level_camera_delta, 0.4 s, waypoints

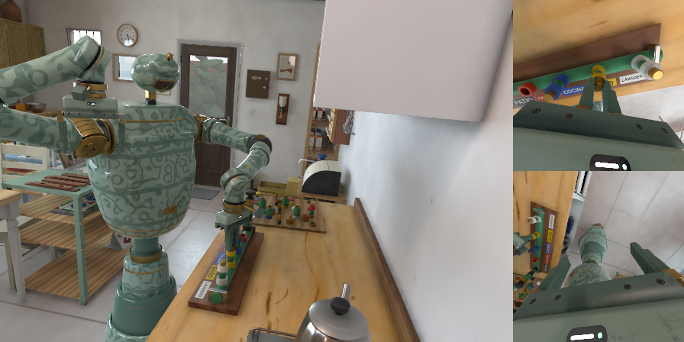R -382 176 759, 0 100 0, -90 0 -43, 110. L -39 493 906, 1 100 0, -60 0 -80, 16. Base. Camera 619, 2 26 97, 100 -8 0

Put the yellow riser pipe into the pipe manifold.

R500501500 L500498499501500500517 B500500500
